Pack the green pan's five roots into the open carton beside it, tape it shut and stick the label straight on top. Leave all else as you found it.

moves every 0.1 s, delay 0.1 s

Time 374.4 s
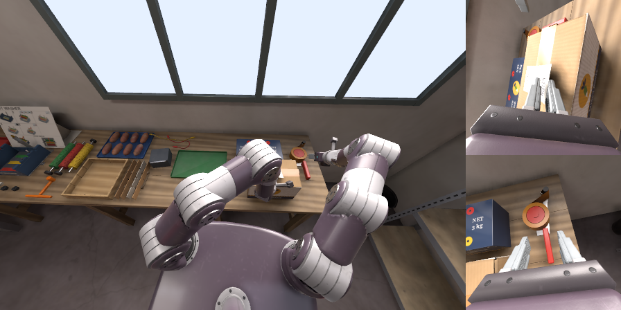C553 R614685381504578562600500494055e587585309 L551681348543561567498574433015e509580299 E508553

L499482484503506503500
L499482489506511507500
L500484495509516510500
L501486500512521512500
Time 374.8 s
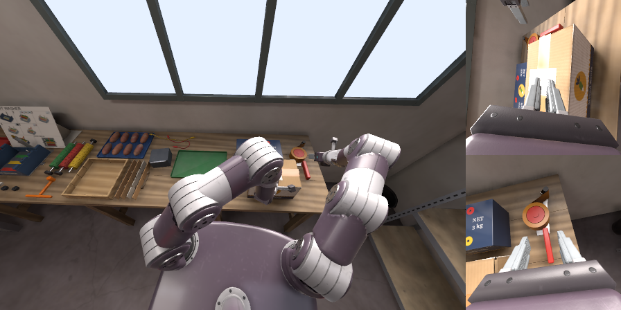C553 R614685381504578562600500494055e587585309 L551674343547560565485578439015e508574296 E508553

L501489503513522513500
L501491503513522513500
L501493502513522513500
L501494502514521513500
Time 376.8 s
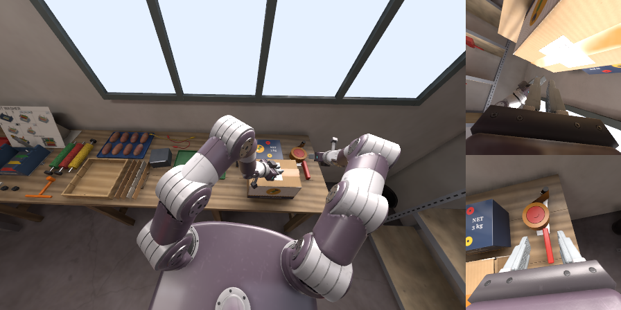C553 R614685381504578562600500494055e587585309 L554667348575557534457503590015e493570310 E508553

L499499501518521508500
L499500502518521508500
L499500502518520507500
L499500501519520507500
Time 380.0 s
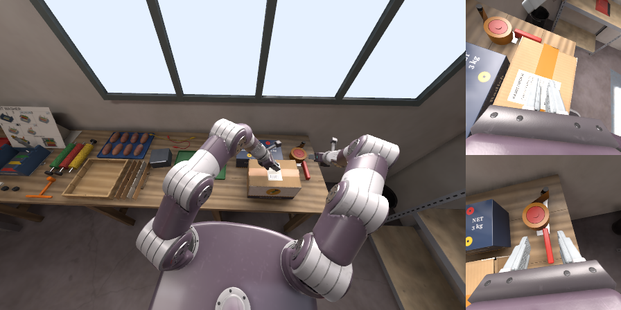C553 R614685381504578562600500494055e587585309 L554677357565576498506492401015e490582320 E508553

hold
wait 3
L499499498
hold
hold
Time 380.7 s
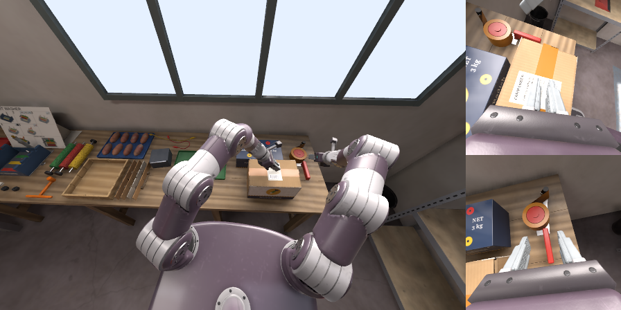C553 R614685381504578562600500494055e587585309 L554677357565576499505494400015e490581320 E508553

hold
L498500500504504501500
L498501500507508501500
L499500500506506501500
L499500499502502500500
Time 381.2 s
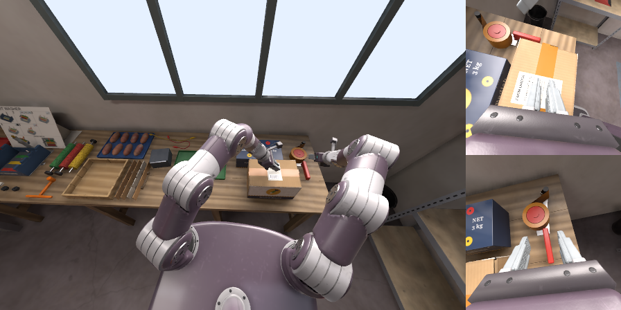C553 R614685381504578562600500494055e587585309 L554677357564577499500499400015e490582320 E508553

hold
hold
L499508501500500500497
L499518502
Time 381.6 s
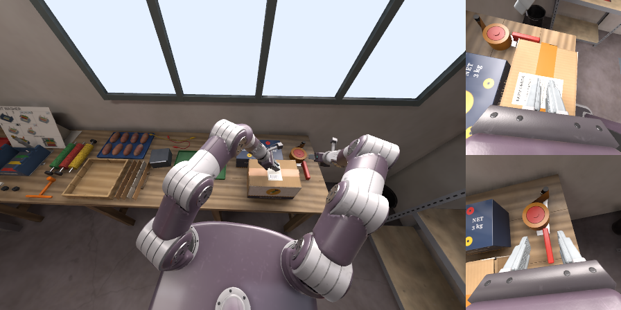C553 R614685381504578562600500494055e587585309 L554678358564577499498500400015e490582320 E508553

L499520501
L499516500
L499508499
L498502499501500500524
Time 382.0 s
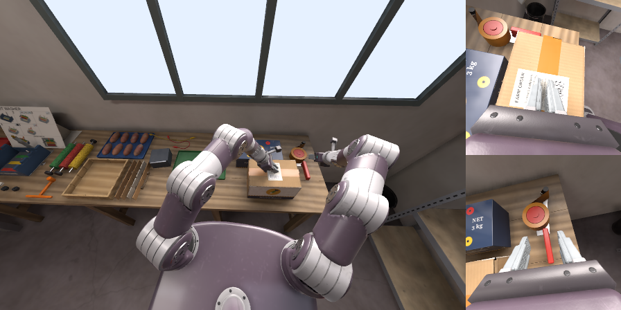C553 R614685381504578562600500494055e587585308 L554686358564577499498500400012e491588322 E508553

hold
hold
hold
L499502497500500500524
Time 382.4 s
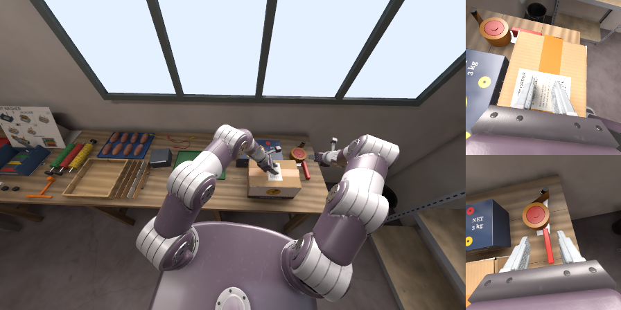C553 R614686381504578562600500494055e587586309 L554685359564577499498501400036e491588322 E508553

hold
hold
hold
L499502496500500501525
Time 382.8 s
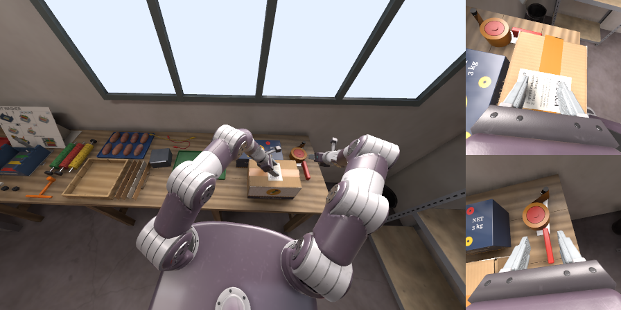C553 R614685381504578562600500494055e587586308 L554685359564576499498501400059e491589322 E508553

hold
hold
L499502497
L499502497500500500511
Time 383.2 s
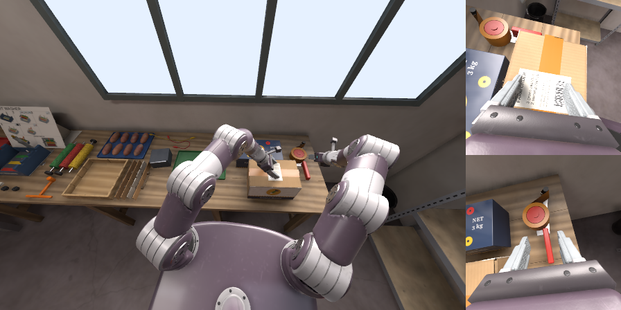C553 R614685381504578562600500494055e587586309 L554685359564577499498501400083e491588322 E508553

hold
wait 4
L499493497
L498483497
L493472499
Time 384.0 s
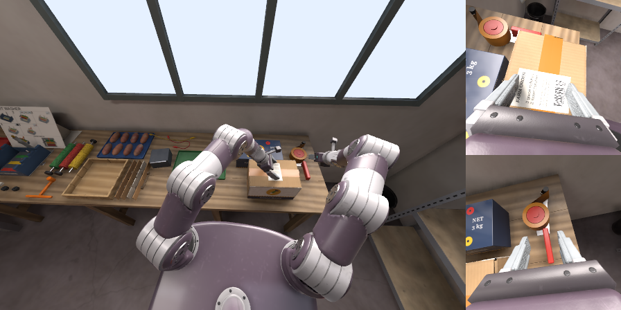C553 R614685381504578562600500494055e587585308 L554685358564577499498500400094e491588322 E508553

L486468499
L479464500
L473461501
L471461500
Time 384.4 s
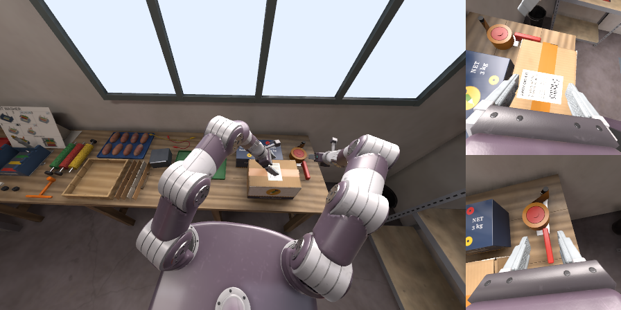C553 R614685381504578562600500494055e587585309 L549672358564577500498501400094e486577319 E508553

L473462499
L478470499
L484479499499501500500
L492490500
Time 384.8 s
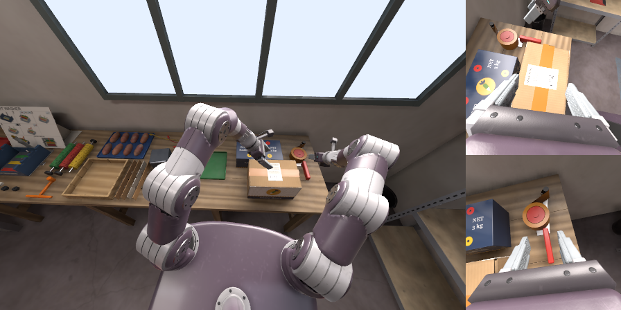C553 R614685381504578562600500494055e587586309 L539657359564577500498501400094e478565315 E508553

L497496500
hold
hold
hold
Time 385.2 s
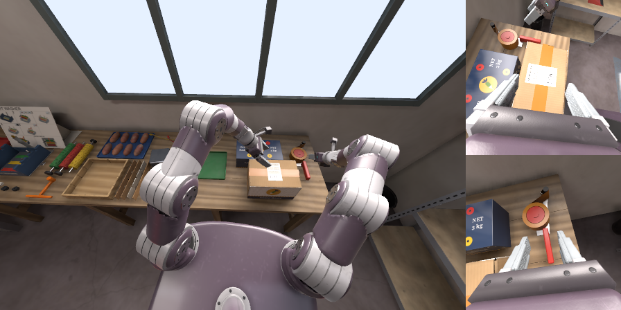C553 R614685381504578562600500494055e587586309 L537655359564577499497500400094e477563314 E508553

hold
hold
hold
hold
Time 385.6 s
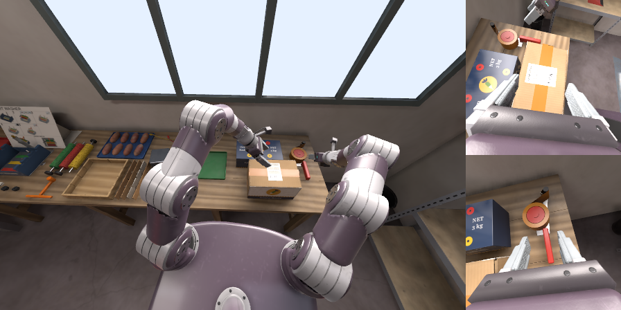C553 R614685381504578562600500494055e587585309 L537655359564577499497500400094e477563314 E508553

hold
hold
hold
hold
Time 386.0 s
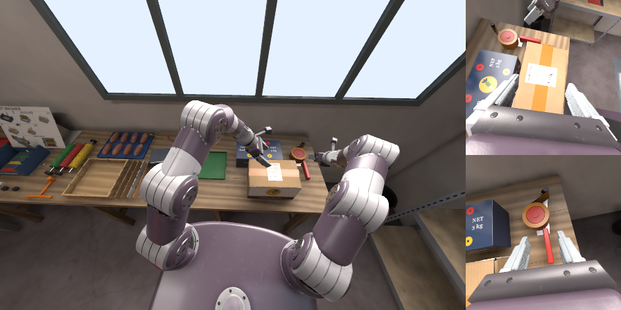C553 R614685381504578562600500494055e587585309 L537655359564577499497500400094e477563314 E508553

done
